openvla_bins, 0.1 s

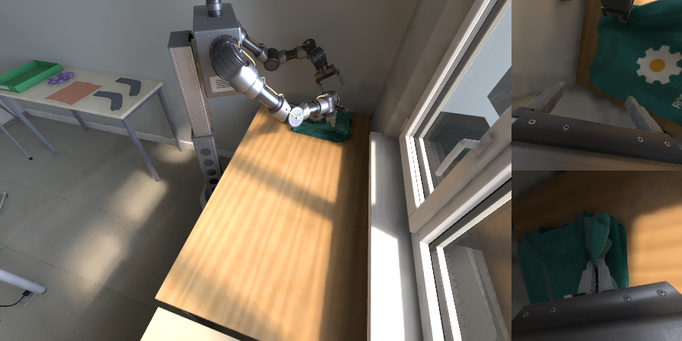R 469 -278 1389, 37 53 77, -30 85 -44, 7. L 464 -505 1401, 57 68 46, -74 19 64, 110. Base. Camera 963, -3 -66 -75

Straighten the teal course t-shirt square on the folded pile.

128 124 127 136 130 125 0 128 128 128 128 128 128 254 128 128 128
